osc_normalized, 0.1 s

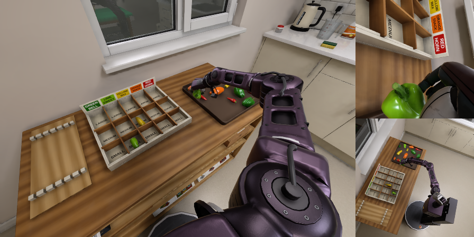R 564 -487 99, 29 -35 -89, 76 65 -1, 26, tips 13 13 104, 13 65 105, 6 37 53, -8 35 48, -18 35 43. Base. Head -34 49. Camera 115 -48 583, 54 -37 -75, -56 -83 0

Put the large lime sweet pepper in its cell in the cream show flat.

[0.016, 0.021, -0.001, 0.004, -0.007, 0.044, 0.73, 0.000, 0.000, 0.000, 0.000, 0.000, 0.000, 0.000, 0.000, 0.000, 0.000, 0.000, 0.000, 0.000, 0.000, 0.000, 0.000, 0.000, 0.000, 0.000, 0.000]
